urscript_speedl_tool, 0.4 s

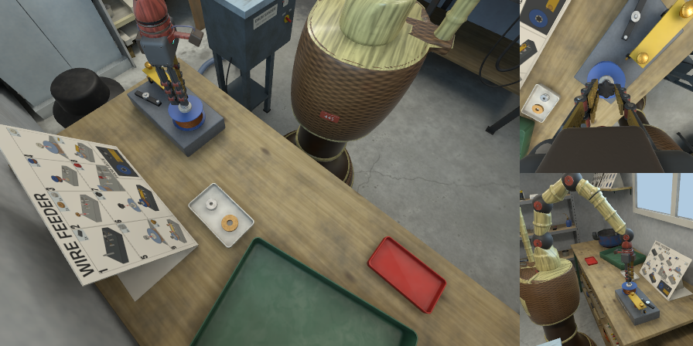R -206 505 485, -1 100 0, 3 0 100, 33. Camera 1438, 2 90 44, 100 -2 0

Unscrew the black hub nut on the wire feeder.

speedl(in_tool([0.000, 0.000, 0.000, 0.01, 0.01, -2.14]), a=5)
rq_move(211)
